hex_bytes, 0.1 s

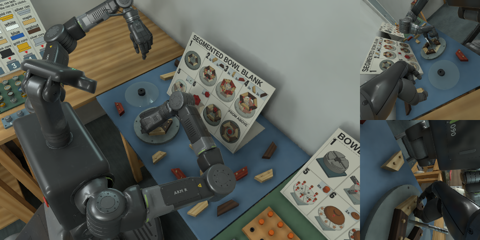R -135 896 656, -31 84 44, -81 1 -58, 11, tips 15 29 124, 15 64 125, 6 45 62, -10 43 56, -22 41 51. L -175 767 957, -1 100 0, -59 0 81, 22, tips 15 -21 124, 15 -72 125, 6 -44 74, -10 -40 66, -21 -39 60. Base. Camera 931, -1 79 61, 100 1 0

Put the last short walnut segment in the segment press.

800800800800800800D927FD7CC8087FE82B808800800800800800800800800800800800800800800800C6B800800800800800800800800800800800800800800800800800800
